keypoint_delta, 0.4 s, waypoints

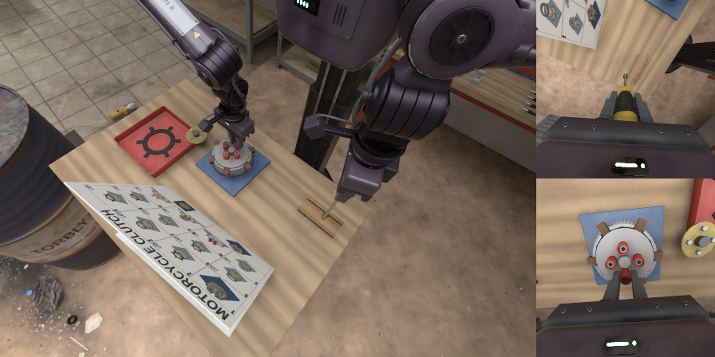R -72 604 449, 0 100 0, -76 0 65, 19. L 159 397 197, 1 100 0, 35 0 93, 29. Base. Camera 1539, 4 88 47, 100 -4 0

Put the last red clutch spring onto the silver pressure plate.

R500511500510501491489501509 L500500500490500473510499527 B500500500
